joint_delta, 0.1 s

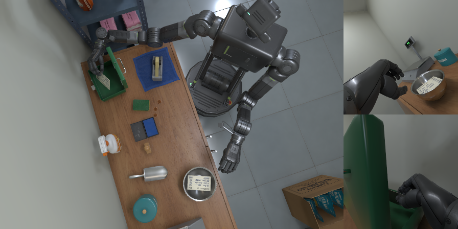R joints 26 45 53 47 93 -80 -47, 454 -654 932, 66 56 -50, 72 -29 63, 0, tips 15 40 124, 20 55 126, 4 54 125, -12 52 121, -29 50 109. L joints 31 -6 -6 113 -14 -56 7, 618 163 1033, 75 4 -66, -66 -5 -75, 26, tips 15 -26 124, 21 -67 125, 4 -68 125, -12 -68 121, -28 -70 110. Torso joints 263. Camera 634 -110 2155, -12 -6 -99, -45 89 0

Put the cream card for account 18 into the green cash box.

R500500500499500500499503t500498500i500503500m500502500r500504500l500504500 L499500500500500501500499t500500500r500500500l500500500
